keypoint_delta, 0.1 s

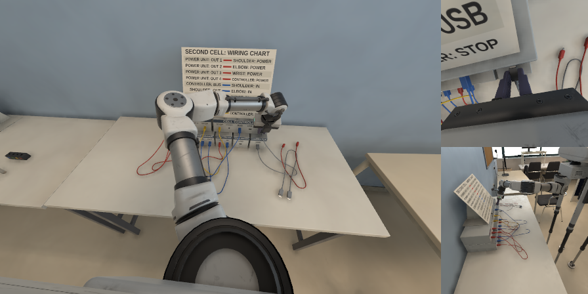R 209 507 553, 3 93 36, 100 0 -9, 16. Base. Head 5 49. Camera 633, 0 75 66, 100 0 0

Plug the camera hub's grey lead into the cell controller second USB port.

R500501510518498502486498504 B500500500 E500500
